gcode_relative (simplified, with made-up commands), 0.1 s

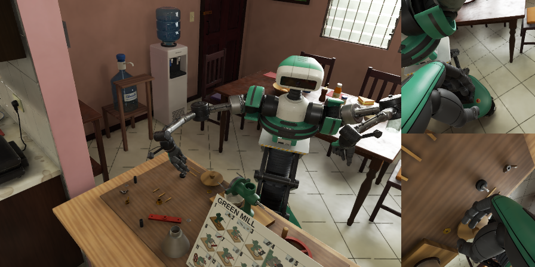R 486 -435 127, 10 83 -54, -54 -41 -73, 27, tips 15 27 124, 23 68 125, 6 69 125, -10 40 66, -21 39 59. L 356 268 296, -3 29 -96, 98 20 3, 26, tips 15 -26 125, 24 -67 125, 6 -67 125, -10 -40 66, -21 -39 59. Base. Camera 1529 -36 1026, -81 -26 -52, -33 94 4

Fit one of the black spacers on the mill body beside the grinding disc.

T1 G91 G1 X1.5 Y-12.5 Z-1.4 A-3.1 B-0.5 C2.7 S30.0
T1 M100 (thumb) 0.2 -1.9 0.7
T1 M100 (index) 0.0 2.0 0.8
T1 M100 (middle) -0.1 1.6 0.8
T1 M100 (ring) 0.0 -1.0 0.7
T1 M100 (little) -0.2 0.0 2.5
T2 G91 G1 X0.0 Y0.0 Z0.0 A0.0 B0.0 C0.0 S26.4
